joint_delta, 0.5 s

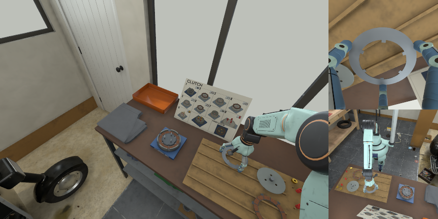R joints -15 46 90 -1 39 -18, 538 145 89, 1 0 -100, 83 55 1, 124, tips 0 -71 148, 60 34 147, -61 34 147. Torso joints 321. Base. Camera 36 255 776, 59 40 -70, 56 -83 0

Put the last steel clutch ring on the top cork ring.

R366512437494558648486t500510502i486492502m514493502 B500500500
